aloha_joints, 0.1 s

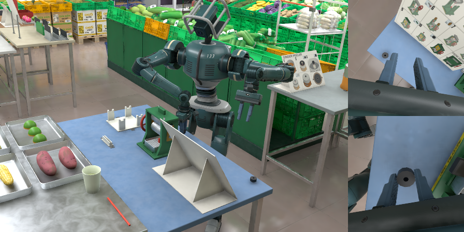R joints 90 9 -120 111 -102 63 13, 315 -1 896, 1 -1 -100, 100 2 1, 30. L joints 106 65 -94 85 -92 77 18, 566 416 1165, 43 -1 -90, -4 -100 -1, 31. Torso joints 480. Base. Camera 2138 851 1861, -82 -41 -40, -46 89 3
[1.847, 1.135, -1.641, 1.483, -1.612, 1.340, 0.313, 0.28, 1.573, 0.159, -2.086, 1.930, -1.773, 1.098, 0.235, 0.28, 0.480, 0.000, 0.000, 0.000]

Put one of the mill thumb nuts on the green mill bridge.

[1.847, 1.135, -1.641, 1.484, -1.612, 1.339, 0.313, 0.28, 1.632, 0.184, -2.060, 1.963, -1.715, 1.113, 0.030, 0.00, 0.480, 0.000, 0.000, 0.000]
